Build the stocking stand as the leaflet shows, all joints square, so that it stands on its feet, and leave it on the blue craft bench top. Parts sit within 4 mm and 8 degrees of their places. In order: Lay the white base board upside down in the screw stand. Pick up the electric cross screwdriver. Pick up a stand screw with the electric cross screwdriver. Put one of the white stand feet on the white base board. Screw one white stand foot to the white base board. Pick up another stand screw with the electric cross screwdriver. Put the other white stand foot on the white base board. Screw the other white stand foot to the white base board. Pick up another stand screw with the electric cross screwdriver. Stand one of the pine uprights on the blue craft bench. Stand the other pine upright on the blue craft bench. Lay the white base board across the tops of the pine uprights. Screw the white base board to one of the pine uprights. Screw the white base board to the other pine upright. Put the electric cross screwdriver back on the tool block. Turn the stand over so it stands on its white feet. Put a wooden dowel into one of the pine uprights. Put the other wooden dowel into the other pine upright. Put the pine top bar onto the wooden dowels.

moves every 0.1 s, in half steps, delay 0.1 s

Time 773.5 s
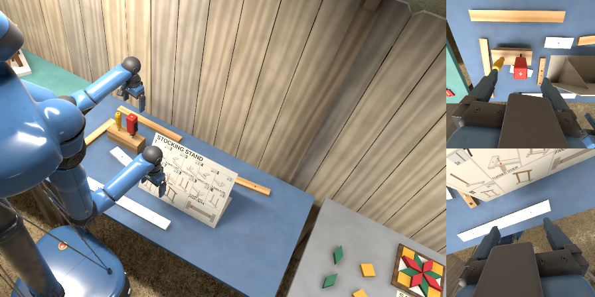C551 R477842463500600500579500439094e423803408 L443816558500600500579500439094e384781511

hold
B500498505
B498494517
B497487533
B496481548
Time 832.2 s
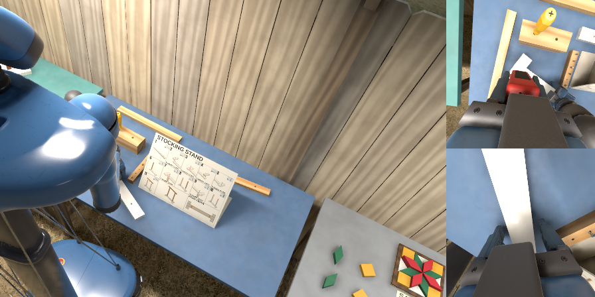C551 R427885497499600500579501561077e441803421 L399835536513596526590500456046e348802458

R506444500 L508490497500502500500
R518436502497498499500 L520476497500506500500
R534436494498508501500 L550474493500512500500
R549442476503524501500 L590486485500522500500
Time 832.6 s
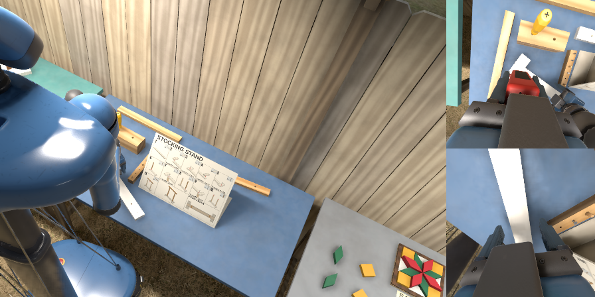C551 R430872497499600500579501561077e442803418 L402831536514596526588500453046e350801460

R553458458509536501500 L615494477500530500500
R549476440513546502500 L620494466500532500500
R546492426513550502500 L618492456500532500500
R549502415509546501500 L614490449502530499500
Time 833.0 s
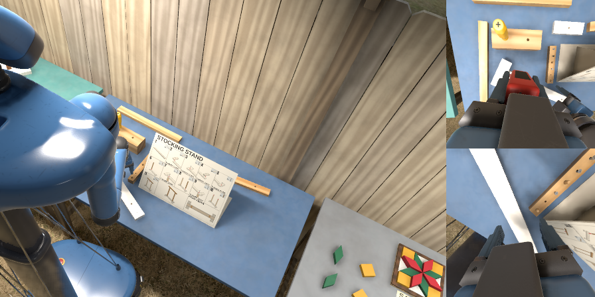C551 R441864487499600507593499536077e442802400 L427831530519596522576500435046e362798465

R552512412500532500500 L610488444501530497500
R554520417491514499500 L604488440499530498500
R547522435487500498500 L588498448497524499500
R532520457487494498500 L561512462499516498500
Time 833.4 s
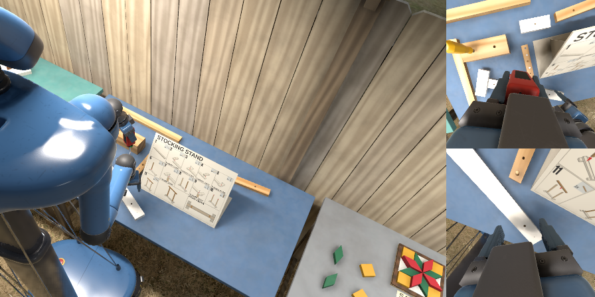C551 R452867469500600506599499517077e435798388 L450829518523596518560500420046e373793466

R517512477491494499500 L533524478500510500500
R506504492496496499500 L510532492
L499532498
L495522498
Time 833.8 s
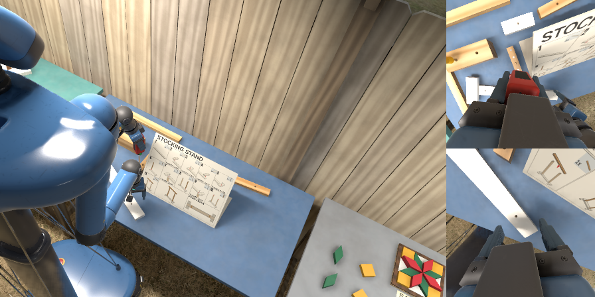C551 R456869465500600500598500521077e434798388 L457835514524596516555500416046e374793465

L497510499
hold
hold
hold
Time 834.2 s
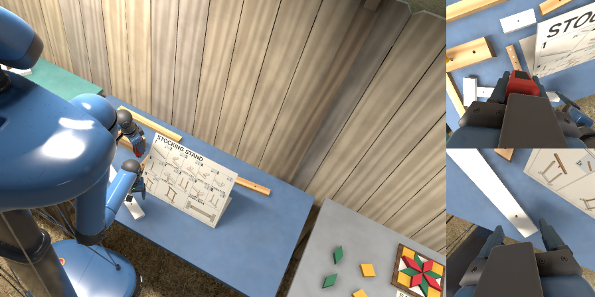C551 R455869464500600500598500521077e434799388 L456838514524596516555500417046e374793465

hold
L500500500
L499502498
L499504498
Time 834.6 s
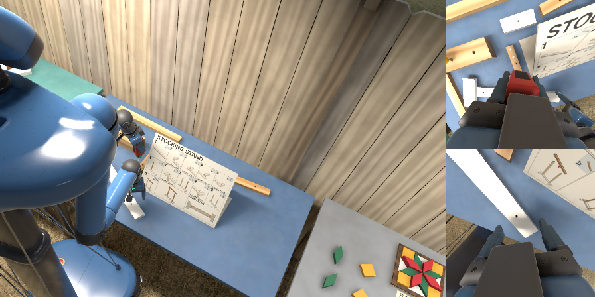C551 R455869465500600500598500521077e434799388 L457838514524596516555500417046e374793465

L499508498
L498510501
L498510501
L500508500
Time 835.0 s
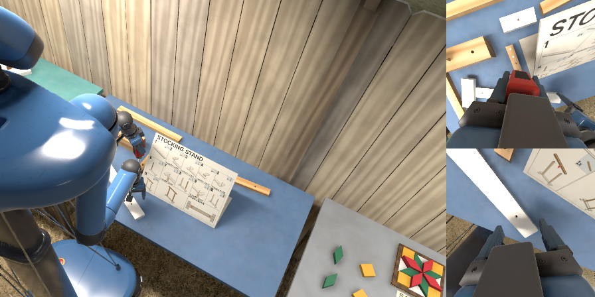C551 R455869465500600500598500521077e434799388 L457841514524596516555500417046e373793464

L499506498
L499508498
hold
L500510500
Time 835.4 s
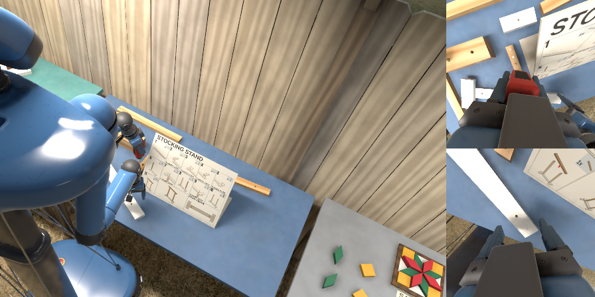C551 R455869464500600500598500521077e434798388 L457841514524596517555500417046e374793464

hold
hold
L497506499499500498500
hold
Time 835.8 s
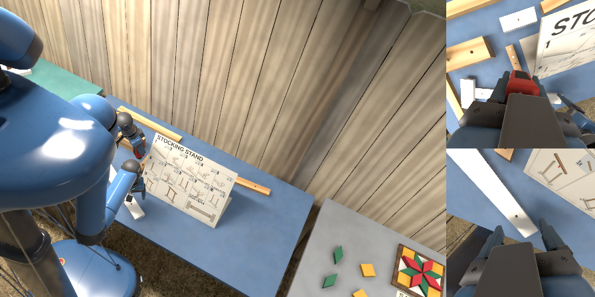C551 R455869464500600500598500521077e434799388 L457841514525596516555500417046e373793464

hold
L500500500
L500492500
L500478500
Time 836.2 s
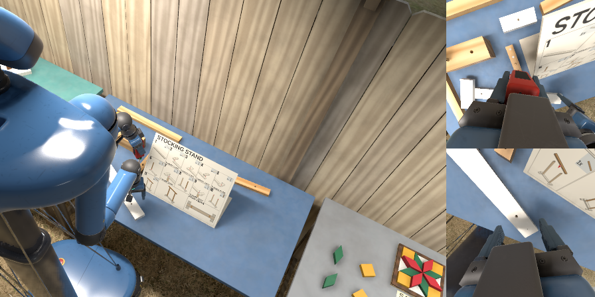C551 R455869465500600500598500521077e434799388 L456841514525596516555500417046e373794464

L500462500
L499456498
L499458498
L500468500
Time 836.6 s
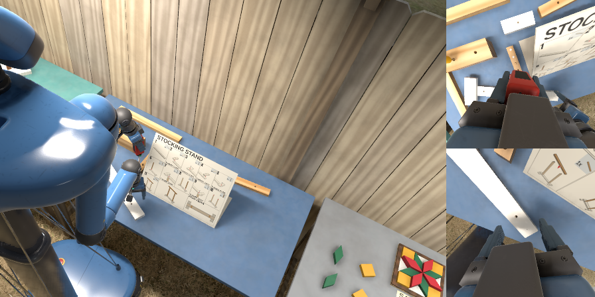C551 R455869465500600500598500521077e434799388 L456833514525595516555500417046e374793465

L500480500
L500490500
hold
hold
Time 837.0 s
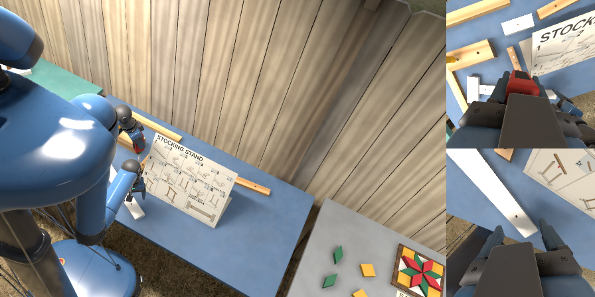C551 R456869465500600500598500521077e434799388 L457830514525596516555500417046e375793465

hold
L495478510499498504500
R498498501 L488460527498494507500
R491494512501498502500 L481450562497486510500
R482486528499496503500 L471448591495480510500
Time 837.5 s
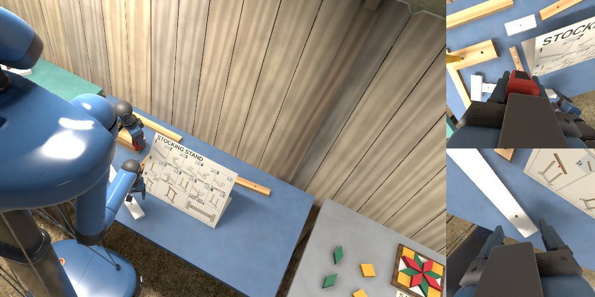C551 R455869465500600500598500521077e435799389 L455825518521597516558501418046e378790470

R468472554496492499500 L466444603496474501500
R457462577495488498500 L467444605499470492500
R459458593497486492500 L466442603502470480500
R468456602500486487500 L465440599505470473500
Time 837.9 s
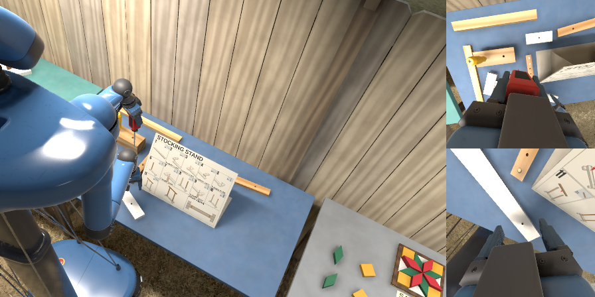C551 R448862478501600498596500528077e441802402 L448813541519597518573498432046e379784482

R485456607500486483500 L460436597508470469500
R502456609501486478500 L454432592513472470500
R518458610502486476500 L446430587517476475500
R530458608502486476500 L438432583519480481500
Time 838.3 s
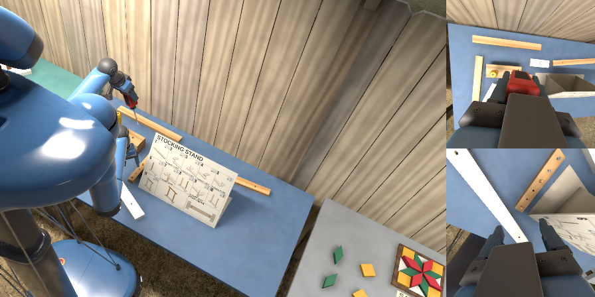C551 R446853503516599499591486538077e441803427 L439799562535589530584484449046e373783489

R541456604500484475500 L429434576521484488500
R550454601497482473500 L421436570522486496500
R557450595493482475500 L416440562524488507500
R564448590489480476500 L417446553521490512500
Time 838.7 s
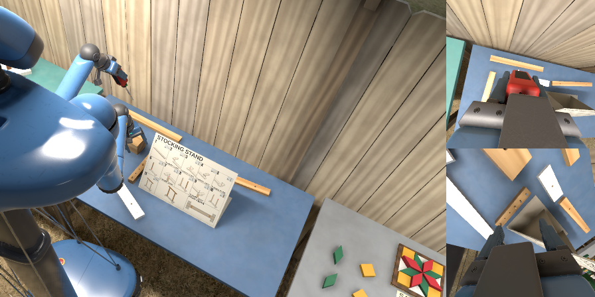C551 R456843526534594500581470550077e440797449 L422786579536580548589486457046e367783494

R568446584484478478500 L436460535513494512500
R570444579480474479500 L459474521508496510500
R575442575474470481500 L480488509
R575440569469468485500
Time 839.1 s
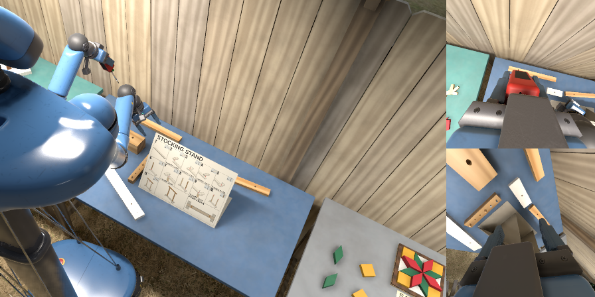C551 R471831544550587495565466568077e442786470 L409778586527578557592497460046e365781497

R571440558464468489500
R561444546464468494500
R542458530472476499500
R522474514484484502500
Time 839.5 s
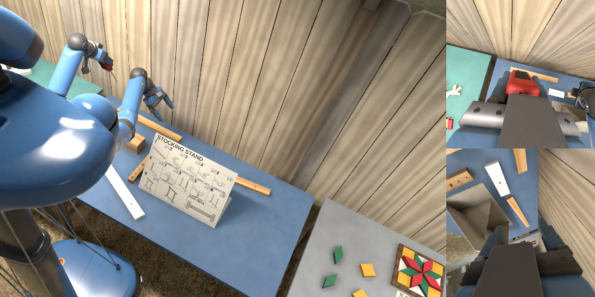C551 R485819557557581486545484588077e447770486 L410778587527578557592497460046e365781497

R510488503494492500500
hold
hold
hold
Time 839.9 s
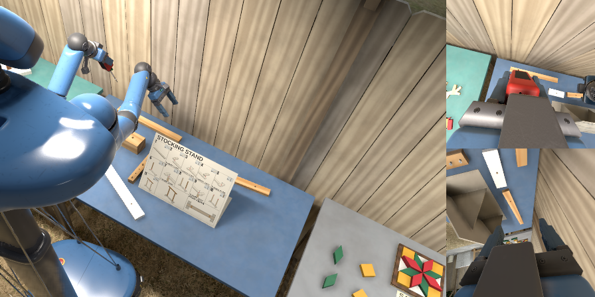C551 R487817558558580484540489591077e447769487 L410778586527578557592497460046e365781497

R498500501500500500500
R500506500 L499502498
R500514500e500514500 L499512498e500514500
R499524498e500530500 L499524498e501528502
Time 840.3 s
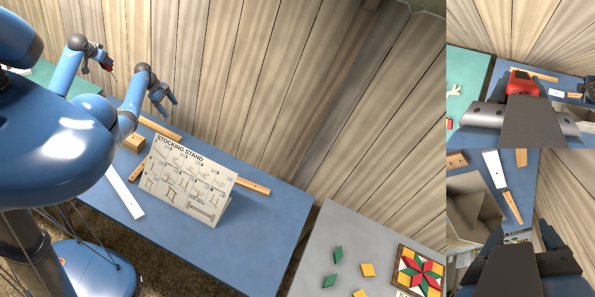C551 R487819558558580484540488591077e447770487 L410780586527578557592497460046e365783496

R499534498e500540500 L499532498e501538502
R500542500e500540500 L499540498e500542500
R500552500e500540500 L499550498e499544496
R499546498e500540500 L499544498e499542498
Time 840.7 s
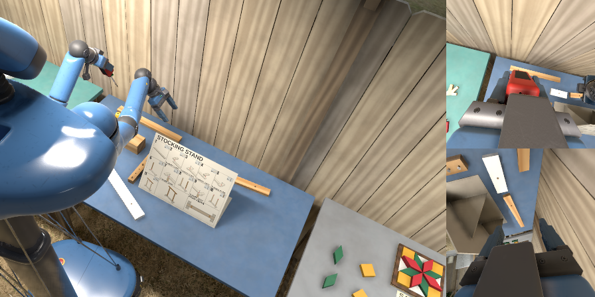C551 R487828558558580484540489591077e447779487 L410790586527578557592497460046e364792496

R499538498e500540500 L499536498e500538500
R499536498e500538500 L499534498e501538502
R499538498e500538500 L499538498e500540500
R499536498e500540500 L499536498e500538500
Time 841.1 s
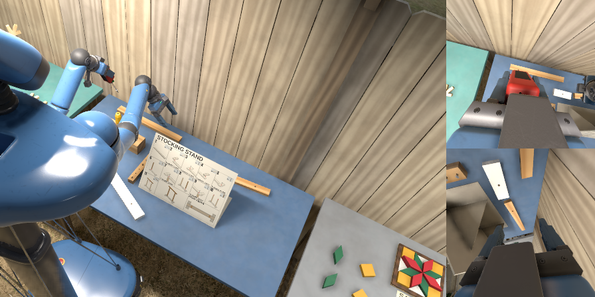C551 R487837558558580484540489591077e447787487 L409799586527578557592497460046e364801496

R500536500e500538500 L499532498e503538501
R500538500e500538500 L499534498e503538501
R499540498e500540500 L501538497e500540500
R499536498e500540500 L501536497e500540500
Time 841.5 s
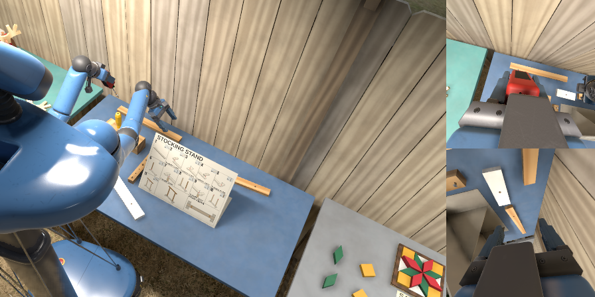C551 R487846558558580484540489591077e447796487 L410808586527578557592497460046e364810496

R499536498e500540500 L499534498e501538502
R500538500e500540500 L499536498e500540500
R500538500e500540500 L499536498e501540502
R499538498e500540500 L499538498e501540502
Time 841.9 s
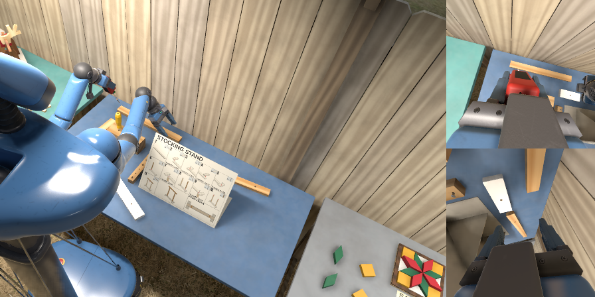C551 R487855558558580484540489591077e447805487 L410816586527578557592497460046e364818496

R499538498e500540500 L499536498e500538500
R499538498e500538500 L499536498e500538500
R500536500e500538500 L499534498e501538502
R502534499e500540500 L499532498e501538504
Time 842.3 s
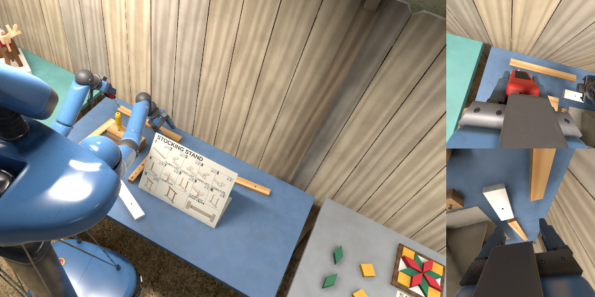C551 R487864558558580484540489591077e447814487 L410825586527578557592497460046e364827496

R501528497e500542500 L500526500e504536505
R499518498e500530500 L500516500e504526505
R500508500e500512500 L499506498
hold
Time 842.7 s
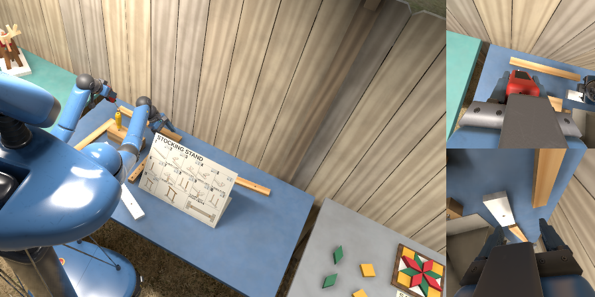C551 R487868558558580484540489591077e447820487 L410829587527578557592497460046e365833497

hold
hold
R499500498
hold
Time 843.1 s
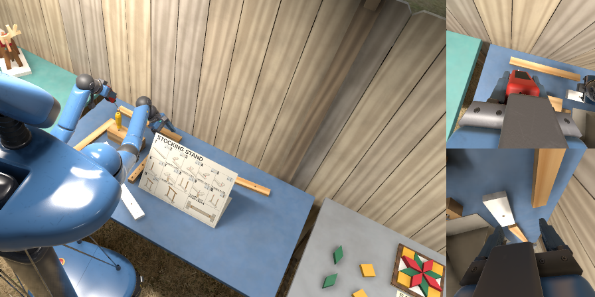C551 R487868558558580484540489591077e447820487 L410829586527578557592497460046e365833497

R505504479492504496500
R513508453482510491500
R517508439479512488500
R515504442479512488500
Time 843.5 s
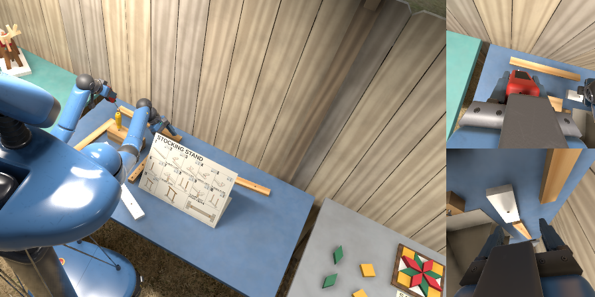C551 R490869550561575473545496589077e448822486 L410830586527578557592497460046e365833497

R509502461485508493500
R503500484
hold
hold
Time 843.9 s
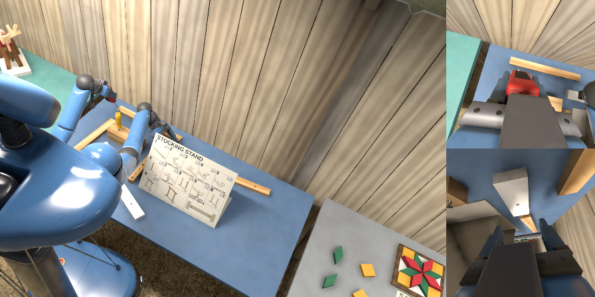C551 R491870545562571466548500588077e448822485 L410830586527578557592497460046e365833497

R499510498
R501522497
R502536495
R502544495
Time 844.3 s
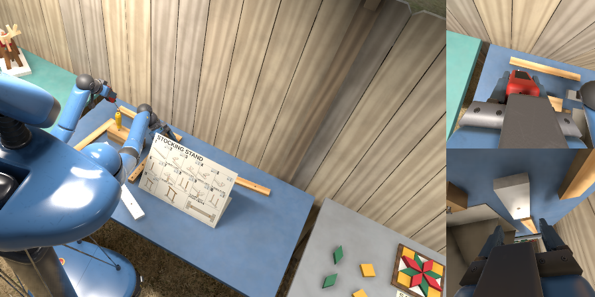C551 R491875544562571466548500588077e448822485 L410830586527578557592497460046e365833497

R501542496
R499534498
R500524500500500500500
R500514500
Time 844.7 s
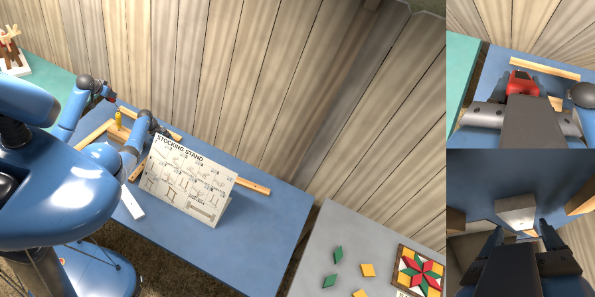C551 R491883544562570466548500588077e448820487 L410830586527578557592497460046e365833497

R499506498
hold
hold
R500498500500500500460
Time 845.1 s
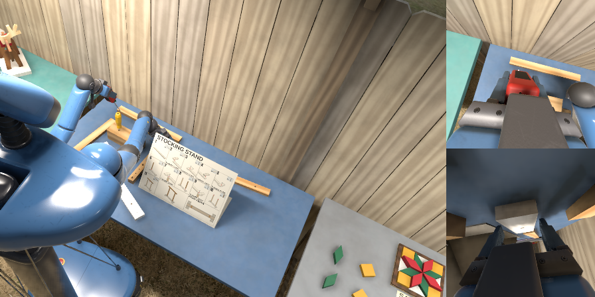C551 R491883544562571466548500588077e448820487 L410830586527578557592497460046e365833497

R500498500500500500460
R500498500500500500460
hold
R499498498500500500460
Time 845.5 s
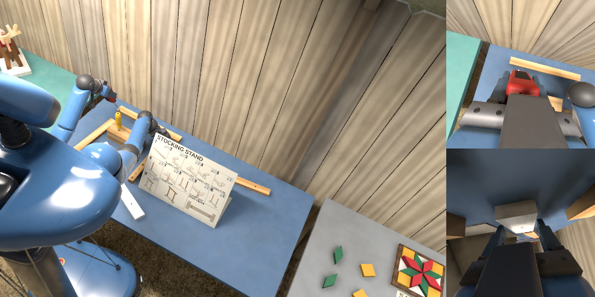C551 R491883544562570465548500588054e448819488 L410830586527578557592497460046e365833497

R499498498500500500460
R500500500500500500490
R500500500500500500490
R499500498500500500490
